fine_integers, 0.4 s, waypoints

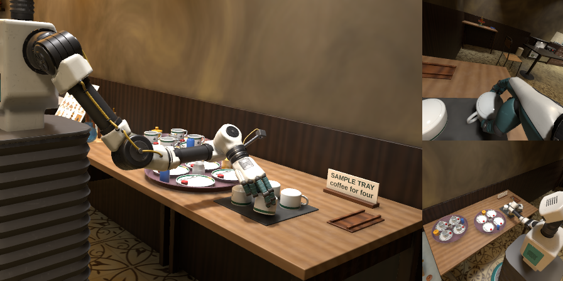R 480 -550 857, 27 -30 -91, -49 -86 13, 58, tips 15 11 124, 23 83 125, 6 84 125, -10 40 59, -21 40 54. Base. Camera -568 -1356 1320, 69 69 -22, 71 -70 5
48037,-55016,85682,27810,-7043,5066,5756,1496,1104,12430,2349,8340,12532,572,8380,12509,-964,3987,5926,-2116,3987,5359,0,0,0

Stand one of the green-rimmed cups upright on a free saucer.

48165,-54915,86217,28477,-3802,2102,4315,1604,3151,12175,2251,7319,12421,556,7157,12309,-1013,4124,5653,-2109,4073,5197,6,-19,-4
